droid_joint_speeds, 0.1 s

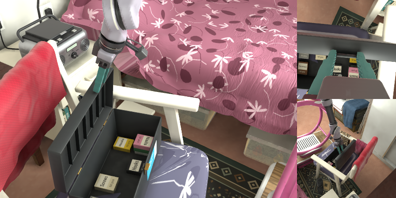R joints 112 67 13 98 39 0 -78, 134 -724 746, 11 -32 -94, -94 -35 1, 36. Camera 612 -212 1269, -62 -44 -65, -57 82 -1

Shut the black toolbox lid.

[0.89, 0.20, 0.76, 0.48, -0.33, -0.79, -0.04, 0.62]
